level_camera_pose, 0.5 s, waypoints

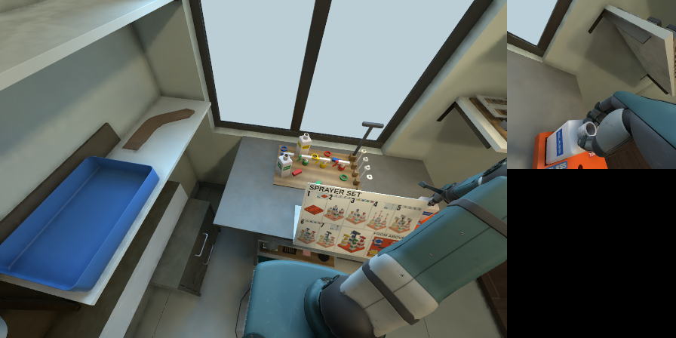R 725 678 363, 9 99 5, 83 -10 54, 18, tips 16 29 124, 24 62 125, 6 61 125. Base. Camera 855, 0 79 61, 100 0 0
R681670341509599505583490554018t500500500i500500500m500500500 B500500500

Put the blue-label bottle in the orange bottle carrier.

R680672340509599505583490554002t502516495i499490497m500493497
